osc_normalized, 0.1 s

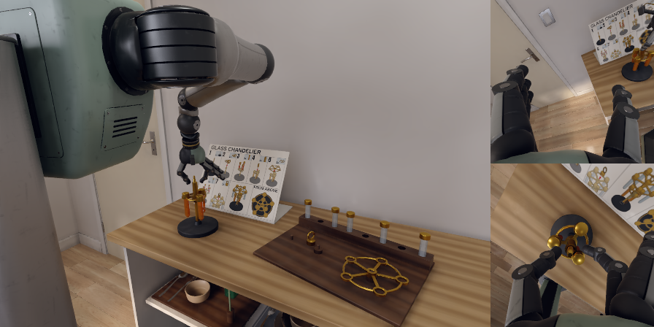R 585 28 1002, 27 11 -96, 45 -89 2, 32, tips 0 -26 145, 23 102 129, 0 24 146, -23 103 129. L 425 412 1217, 89 -24 -38, -40 -81 -43, 126, tips 0 76 145, 23 -74 147, 0 -74 147, -23 -74 147. Base. Camera -352 -468 1345, 92 29 -26, 29 -96 -3

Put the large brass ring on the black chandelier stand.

[-0.011, -0.044, 0.105, -0.001, 0.000, -0.021, 0.47, 0.000, -0.007, 0.000, 0.000, 0.000, 0.000, 0.000, 0.009, 0.000, 0.000, 0.000, 0.000, 0.000, 0.000, 0.000, 0.000, 0.000, 0.000, -1.00, 0.000, 0.000, 0.000, 0.000, 0.000, 0.000, 0.000, 0.000, 0.000, 0.000, 0.000, 0.000, 0.000, 0.000, 0.000]
